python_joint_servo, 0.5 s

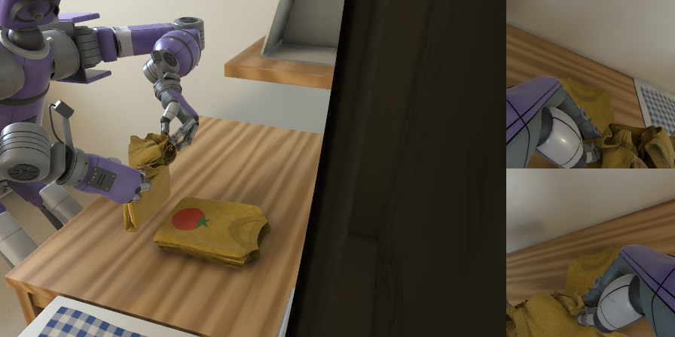R joints 121 72 -89 111 117 -42 50, 503 -143 182, -24 83 -51, 95 8 -31, 0, tips 17 40 125, 22 51 126, 8 51 126, -13 48 122. L joints 128 56 -97 135 48 -46 141, 476 10 181, 5 -86 -50, -92 -24 31, 0, tips 11 -37 124, 21 -49 125, 5 -53 127, -12 -48 122. Torso joints 325. Base. Camera 965 -698 592, -33 81 -49, 92 39 3
right.servo_j([2.114, 1.259, -1.552, 1.945, 2.043, -0.725, 0.880])
right.gripper.move(0.000)
right.move_thumb(0.017, 0.040, 0.125)
right.move_index(0.022, 0.051, 0.126)
right.move_middle(0.008, 0.051, 0.126)
right.move_ring(-0.013, 0.048, 0.122)
left.servo_j([2.235, 0.980, -1.700, 2.364, 0.830, -0.810, 2.469])
left.gripper.move(0.000)
left.move_thumb(0.011, -0.037, 0.124)
left.move_index(0.021, -0.049, 0.125)
left.move_middle(0.005, -0.053, 0.127)
left.move_ring(-0.012, -0.048, 0.122)
torso.move(0.325)
base.move(0.000, 0.000, 0.000)

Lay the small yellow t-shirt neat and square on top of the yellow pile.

right.servo_j([2.164, 1.195, -1.608, 1.925, 1.832, -0.701, 1.229])
right.move_thumb(0.020, 0.079, 0.103)
right.move_index(0.018, 0.027, 0.114)
right.move_middle(0.005, 0.039, 0.119)
right.move_ring(-0.013, 0.047, 0.122)
left.servo_j([2.245, 0.914, -1.700, 2.291, 0.853, -0.922, 2.616])
left.move_thumb(0.020, -0.074, 0.104)
left.move_index(0.018, -0.026, 0.113)
left.move_middle(0.005, -0.040, 0.119)
left.move_ring(-0.012, -0.048, 0.121)
